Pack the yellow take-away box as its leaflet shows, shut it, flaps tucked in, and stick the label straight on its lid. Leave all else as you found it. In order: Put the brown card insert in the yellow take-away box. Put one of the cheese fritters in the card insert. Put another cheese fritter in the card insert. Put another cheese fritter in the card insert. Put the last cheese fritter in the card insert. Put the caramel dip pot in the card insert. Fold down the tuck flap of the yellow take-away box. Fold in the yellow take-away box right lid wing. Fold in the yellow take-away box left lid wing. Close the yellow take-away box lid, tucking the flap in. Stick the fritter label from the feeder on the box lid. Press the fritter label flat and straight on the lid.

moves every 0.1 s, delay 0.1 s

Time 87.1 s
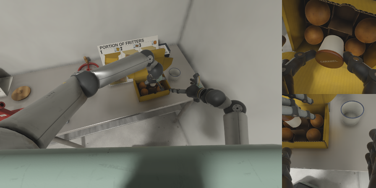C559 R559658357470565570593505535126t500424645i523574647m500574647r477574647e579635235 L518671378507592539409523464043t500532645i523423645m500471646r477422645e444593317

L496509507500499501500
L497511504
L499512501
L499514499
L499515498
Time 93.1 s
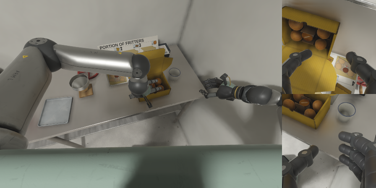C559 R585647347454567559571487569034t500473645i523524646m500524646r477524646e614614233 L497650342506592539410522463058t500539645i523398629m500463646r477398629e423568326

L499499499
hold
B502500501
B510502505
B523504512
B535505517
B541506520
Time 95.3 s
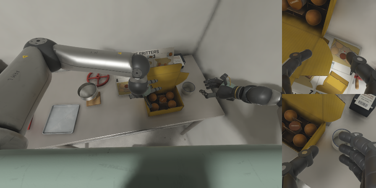C559 R585646347454567559571487569034t500473645i523524646m500524646r477524646e614614234 L497650342506592539409522464058t500539645i523398629m500463646r477398629e423568326

Lt500510503i500507506m500490503r500507506
Lt500519503i500517512m500480503r500517512
Lt500529501i500524515m500469500r500521514
Lt500527498i500522512m500476498r500520511
Lt500518498m500483497r500514507
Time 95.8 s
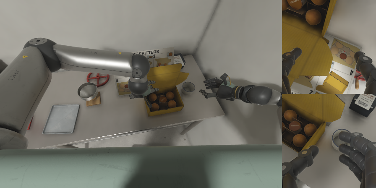C559 R585647347454567559571487569034t500473645i523524646m500524646r477524646e614614233 L497650342506592539410522463112t500564648i523419644m500435649r477418643e423568326

Lt500511497m500491498
Lt500506498m500495499
hold
L497497500498498498500t500499499i500504500m500504500r500504500
L494493502495495493500t500495499i500508500m500507500r500508500e480491498
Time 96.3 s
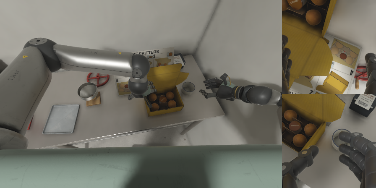C559 R585647347454567559571487569034t500473645i523524646m500524646r477524646e614614233 L497650342506592539410522463126t500574645i523426646m500426647r477425647e423568326

L491490504492493487500t500491500i500510500m500510500r500510500e464492493
L489487505489490483500t500490500i500510500m500510500r500510500e453502487
L487487505487488481500t500491500i500510500m500511500r500510500e449511481
L488488506487488480500t500492500i500511500m500511500r500511500e453512478
L490490506487488480500t500494499i500511500m500511499r500511499e458511477
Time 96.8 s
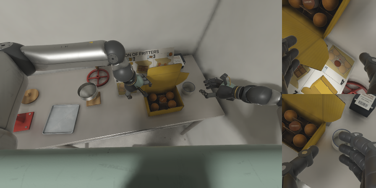C559 R586647347454567559571487569034t500473645i523524646m500524646r477524646e614614233 L493643345529593522429537440100t500561646i523443647m500443647r477442647e399569318

L492492505487488480500t500494499i500511500m500511499r500511499e464511477
L493493505487488479500t500493500i500511500m500511500r500511500
L494495505487488479500t500492500i500512500m500511500r500511500
L495496506487488480500t500491500i500512500m500511500r500511500
L497495507487488480500t500490500i500512500m500512500r500512500
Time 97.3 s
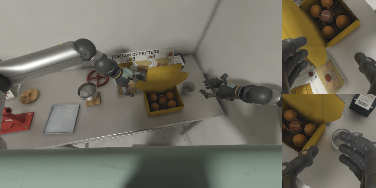C559 R586646347454567559571487569034t500473645i523524646m500524646r477524646e614614233 L490640348556582511457540419078t500553645i523458647m500458646r477457646e384574308

L499495508487488480500t500490500i500512500m500512500r500512500
L501495510487487480500t500490500i500512500m500512500r500512500
L503493511487488480500t500490500i500512500m500512500r500512500
L505491512487488480500t500490500i500505500m500505500r500510500
L507490515487487480500t500489500i500505500m500505500r500505500
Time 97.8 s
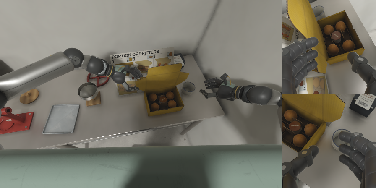C559 R586646347454567559571487569034t500473645i523524646m500524646r477524646e614614233 L492636355582556509494524403045t500539645i523476647m500476647r477476646e377585297

L509488518487487480500t500488500i500503500m500503500r500503500
L510486518488489481500t500488500m500503500
L510487515490491484500t500498499r500502500e507513498
L507490511493493489500t500496498i500504499m500504499r500504499e506509499
L502495504t500497500i500501500m500501500r500501500
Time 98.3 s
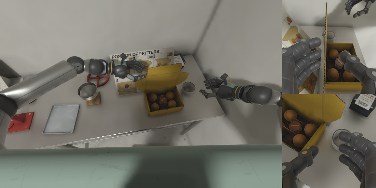C559 R586646347454567559571487569034t500473645i523524646m500524646r477524646e614614233 L497630363593533515516502401032t500528645i523479647m500479646r477479646e380593294

Lt500498500
Lt500496500i500501500m500501500r500501500
Lt500499500i500499500m500499500r500499500
Rt500503500i500497500m500497500r500497500 L502501500t500497500i500501500m500501500r500501500
Ri500499500m500499500r500499500 L508503503499500499500t500499500
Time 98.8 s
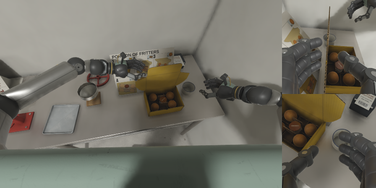C559 R586647347454567559571487569033t500473645i523524646m500524646r477524646e614614233 L498629364594531517518500402027t500525645i523480646m500480646r477480646e380594294

Rt500512497i500494499m500494499r500494499 L514504505t500496499i500503500m500502500r500502500
Rt500502500i500498500m500498500r500498500 L519506505499500500500t500498500i500501500m500501500r500501500
Rt500507498i500496499m500496499r500496499 L520507504t500499500
Rt500498501i500500501m500500501r500500501 L517505502t500496499i500502499m500502499r500502499
Rt500498501 L511503501t500499500i500499500m500500501r500499500
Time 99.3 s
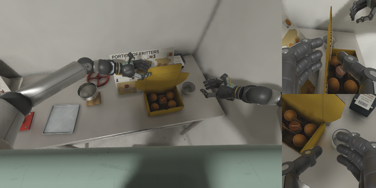C559 R586647347454567559571487569022t500480644i523520646m500520646r477520646e614614233 L507632367594531516517498402023t500522644i523482646m500481646r477481646e387597298

L505501499t500498500i500501500m500501500r500501500
Lt500496499i500502500m500502500r500502500
Lt500500501i500499501m500499500r500499501
hold
hold
Li500499500r500499500
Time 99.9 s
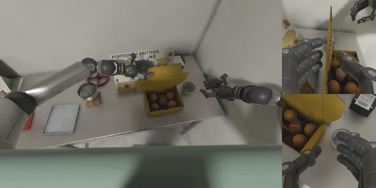C559 R586647347454567559571487569025t500478645i523521647m500521647r477521647e614614233 L509633367594531516518499402022t500520645i523481647m500481646r477481647e390598299

R499499500 L499499500
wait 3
Lt500497500i500504500m500503500r500503500
Lt500495500i500505500m500505500r500505500
Lt500495500i500505500r500505500
Lt500495500i500506500m500505500r500505500
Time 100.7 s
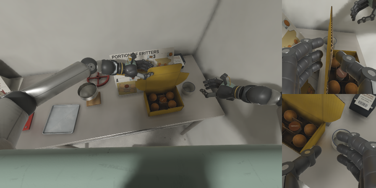C559 R586647347454567559571487569025t500478645i523521647m500521647r477521647e614614234 L509633367594531516518499402016t500518645i523484647m500484647r477484647e390598299

Lt500495500i500506500m500505500r500505500
Lt500495500i500506500m500505500r500505500
Lt500495500i500506500m500505500r500505500
Lt500495500i500506500m500505500r500505500
Lt500495500m500505500r500505500
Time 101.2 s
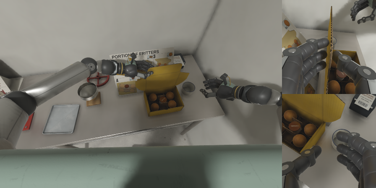C559 R586647347454567559571487569025t500478645i523521647m500521647r477521647e614614234 L509633367594531516518499402004t500512645i523492647m500490647r477490647e390598299

Lt500498499i500502499m500501500r500501500
Lt500492496i500505497m500503498r500503498
Lt500486493i500508496m500505497r500506497
L500500496504500501500t500484491i500509495m500507496r500507496
L500500490512500502500t500484492i500510496m500507497r500508497
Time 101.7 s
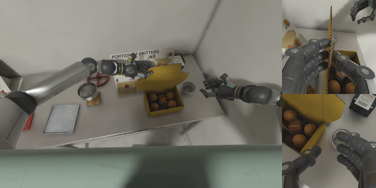C559 R586647347454567559571487569025t500478645i523521647m500521647r477521647e614614234 L509633367594531517518499402000t500509645i523494647m500493646r477493646e390598299

L501502482520500504500
L502504477527500505500t500485493r500507497e487504485
L503506475531500506500i500511495
L503508476532500506500
L502510478534500507500i500513494r500504498
